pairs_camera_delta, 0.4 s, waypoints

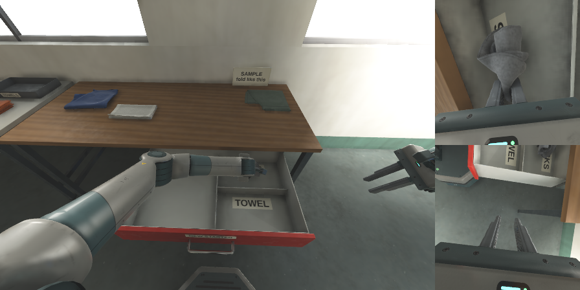R 557 143 582, -24 55 80, 10 -81 58, 34. L 130 129 905, 6 16 99, -8 99 -15, 15. Base. Head 2 46. Camera 1444, 0 -69 -72

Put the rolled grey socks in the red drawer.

R: position x=+0 y=+0 z=+0 | L: position x=+4 y=+9 z=+15 rotation rx=+0.2 ry=+0.2 rz=+0.0 grip=-5 | base forward=+0 left=+0 turn_left=+0.0 | head pan=+0.2 tilt=+0.0
